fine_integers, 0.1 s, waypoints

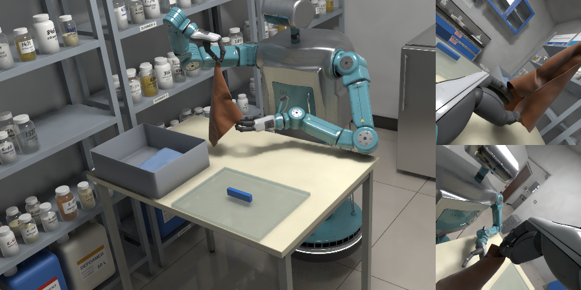R 457 -127 391, -9 20 -98, -41 89 22, 0, tips 18 46 122, 24 53 125, 5 48 122. L 430 -74 135, 17 -99 -4, -99 -17 -1, 26, tips 15 -26 125, 21 -67 126, 4 -68 126. Base. Camera 1858 1116 953, -66 -61 -44, -63 76 -12
45663,-12705,39065,6563,-30041,-3351,0,1844,4584,12188,2414,5335,12515,479,4833,12205,42985,-7447,13465,13597,-11600,13152,2641,1500,-2617,12471,2129,-6706,12556,391,-6811,12575,0,0,0

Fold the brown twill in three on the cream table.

45691,-12655,39142,6527,-30060,-3317,0,1883,6631,11153,1912,3490,11611,491,4476,12013,42996,-7425,13521,13556,-11707,13143,2675,1487,-2635,12471,2132,-6700,12558,389,-6804,12579,60,-40,3
